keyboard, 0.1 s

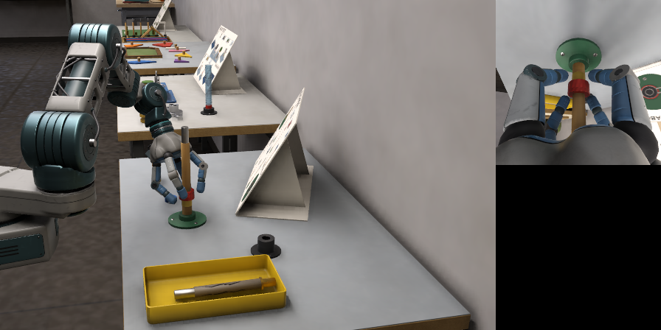R -153 562 1317, 37 84 -40, 92 -39 6, 56, tips 0 -37 157, 37 0 158, 0 37 157, -37 0 157. Base. Camera 642, 0 35 94, 100 -1 0

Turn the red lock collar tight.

> s1 q11
